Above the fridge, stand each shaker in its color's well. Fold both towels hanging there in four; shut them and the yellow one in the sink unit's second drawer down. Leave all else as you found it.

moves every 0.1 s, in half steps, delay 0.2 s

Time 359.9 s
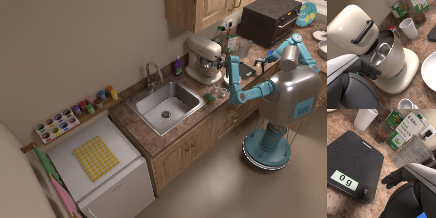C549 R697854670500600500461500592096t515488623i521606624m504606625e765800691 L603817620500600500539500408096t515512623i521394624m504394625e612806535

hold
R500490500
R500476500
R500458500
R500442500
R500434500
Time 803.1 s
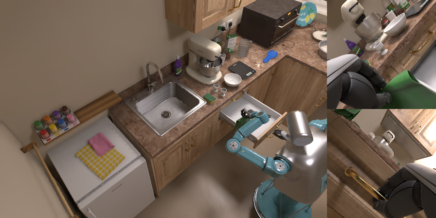C549 R718939548449560561462420547000t514546622i521553625m504550623e808892533 L635857534489597523541526413001t516458622i521443624m505442624e594844462

R500500500
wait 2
Rt501525486m500495497
Rt500517491i499487494m500497498
Rt499504498i500497499m499500500
Rt499498500i500502501m500502501
Rt499497500i500503501m499503501
Rt499497500i500503500m500503501
Rt499497499m500503500
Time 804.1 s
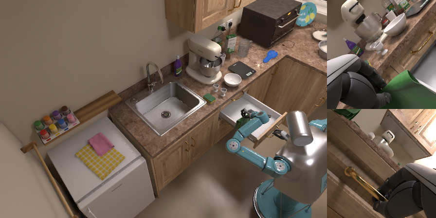C549 R718939548449560562462420547000t514544622i522555625m504551623e808892533 L635857534489597523541526413001t516458622i521443624m505442624e594844462

Rt500493500i500506499m500507500
Rt501486501i500512500m500513501
Rt501484502i500513500m500515501
Rt501488502i499509501m501510501
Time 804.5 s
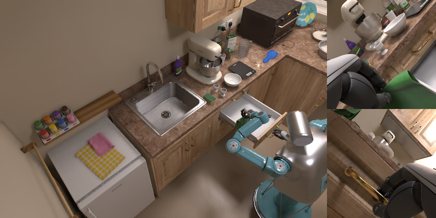C549 R718939548449560562462420547005t513538622i522559625m503557624e808892533 L635857534489597523541526413001t516458622i521443624m505442624e594844462

Ri499503500
Rt501497501
hold
hold
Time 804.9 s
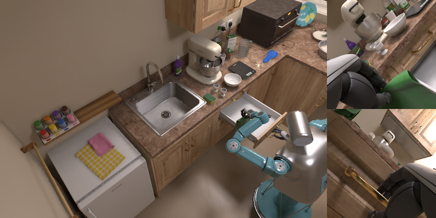C549 R718939548449560562462420547031t514524624i521570625m504570625e808892533 L635857534489597523541526413001t516458622i521443624m505442624e594844462

R501498498
R506490494
R510482488
R516476482502500501500
R519474479
R519476479
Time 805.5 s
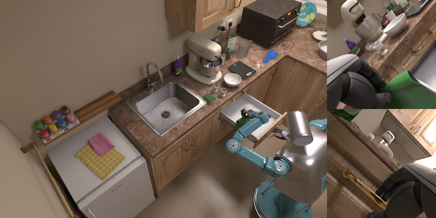C549 R719937546449560562462420547031t515523625i521570625m504570625e809890533 L635857534489597523541526413001t516458622i521443624m505442624e594844462

R516480482
R511486486
R508490491
hold
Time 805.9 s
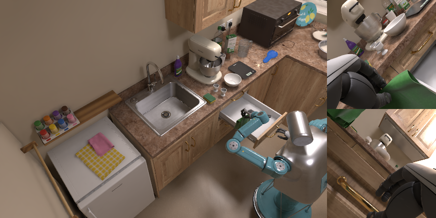C549 R723932542449560562462420546032t515523625i521570625m504570625e811887533 L635857534489597523541526413001t516458622i521443624m505442624e594844462

hold
hold
B500497500
B500487500
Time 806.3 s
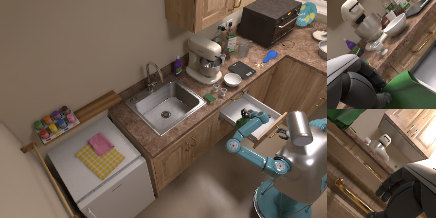C549 R724931541449560562462420546032t515523625i521570625m504570625e811886533 L635857534489597523541526413001t516458622i521443624m505442624e594844462

R500500500 B500473500
B500459500
B499449500
B499444500
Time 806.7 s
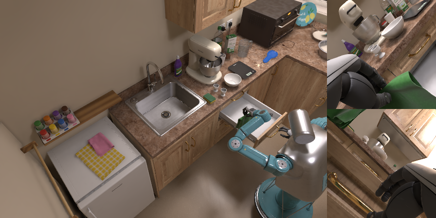C549 R730931546449560562462420546032t515523625i521570625m504570625e816886537 L641857539489597524541526413001t516458622i521443624m505442624e599844465

B500443500
B500444500
B499450500
B499459500
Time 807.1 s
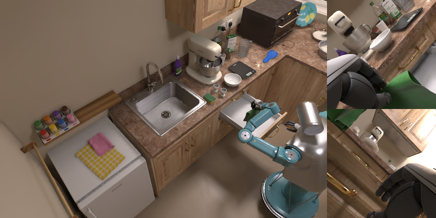C549 R750931562449560562462420546032t515523625i521570625m504570625e835886552 L661857555489597523541526413001t516458622i521443624m505442624e618844480

B500471500
B500485500
hold
hold
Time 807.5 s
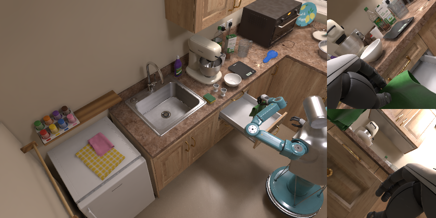C549 R763931572449560562462420546032t515523625i521570625m504570625e850886564 L674857566488597523541526413001t516458622i521443624m505442624e633844492

hold
hold
hold
hold
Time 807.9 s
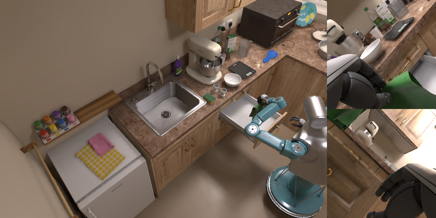C549 R763931572449560562462420546032t515523625i521570625m504570625e850886564 L674857565489597523541526413001t516458622i521443624m505442624e633844493

hold
hold
hold
hold
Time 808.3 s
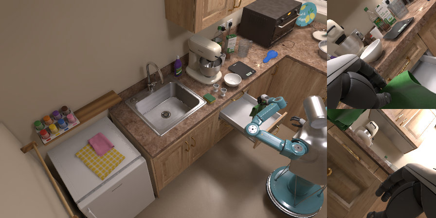C549 R763931572449560562462420546032t515523625i521570625m504570625e850886564 L674857565489597523541526413001t516458622i521443624m505442624e633844493

hold
hold
hold
hold
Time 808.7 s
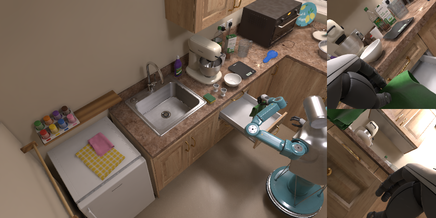C549 R763931572449560562462420546032t515523625i521570625m504570625e850886564 L674857565489597523541526413001t516458622i521443624m505442624e633844493

hold
hold
hold
hold
